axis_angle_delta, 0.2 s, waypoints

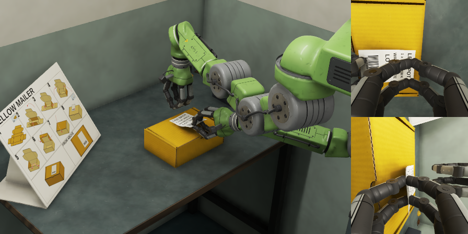R 581 -12 909, 92 13 -37, 38 0 93, 0, tips 18 -10 144, 18 1 142, -18 3 143, -18 -7 143. L 670 -4 943, 3 0 -100, 100 -1 3, 0, tips 19 7 144, 18 -2 143, -18 -5 143, -18 4 144. Base. Camera -513 1202 1876, 61 -62 -50, -70 -72 3

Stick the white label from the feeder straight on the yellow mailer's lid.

right position: 0.0 0.0 -0.1; thumb: 0.0 1.7 -0.9; index: 0.0 -2.3 -1.5; middle: 0.0 -2.6 -1.8; ring: 0.1 2.7 -1.6
left position: 0.0 0.0 0.0; thumb: 0.0 0.0 -0.1; index: 0.0 0.3 -0.1; middle: 0.0 0.4 -0.2; ring: 0.0 -0.4 -0.2
base: 0.0 0.0 0.0
